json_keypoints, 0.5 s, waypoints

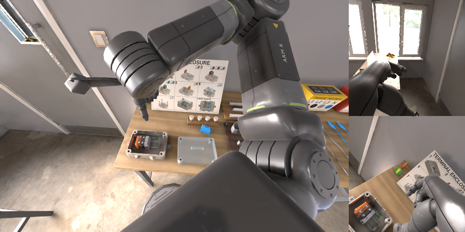R 335 -98 269, 1 1 -100, 95 -31 1, 42, tips 15 7 125, 15 86 125, 6 43 74, -10 40 66, -22 40 58. L 294 446 448, 74 -9 -66, -40 -86 -33, 96, tips 15 12 123, 21 -106 124, 4 -106 125, -13 -107 122, -28 -104 102. Base. Head -32 50. Camera 58 -39 554, 53 -34 -78, -54 -84 1
{"right": {"points": [333.1, -99.9, 389.0, 305.1, -88.5, 268.8, 364.1, -107.8, 269.3], "thumb": [14.8, 7.5, 124.5], "index": [14.9, 85.7, 125.2], "middle": [6.4, 43.4, 73.7], "ring": [-10.0, 40.1, 65.6], "little": [-21.7, 39.7, 58.3]}, "left": {"points": [204.6, 456.7, 527.6, 270.8, 396.1, 429.0, 316.8, 495.5, 467.1], "thumb": [15.0, 12.0, 123.1], "index": [21.1, -105.6, 124.2], "middle": [4.0, -106.2, 125.3], "ring": [-12.6, -106.9, 121.5], "little": [-28.2, -104.4, 102.2]}, "base": [0.0, 0.0, 0.000], "head": [-0.565, 0.881]}

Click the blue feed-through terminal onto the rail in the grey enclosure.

{"right": {"points": [296.8, -220.1, 440.5, 266.2, -217.3, 320.4, 328.6, -220.1, 320.6], "thumb": [14.8, 7.6, 124.5], "middle": [6.4, 43.4, 74.7], "ring": [-10.2, 40.1, 65.4], "little": [-21.4, 38.7, 59.7]}, "left": {"points": [203.8, 455.3, 528.2, 270.0, 394.8, 429.6, 316.0, 494.2, 467.8]}, "base": [0.0, 0.1, 0.000]}
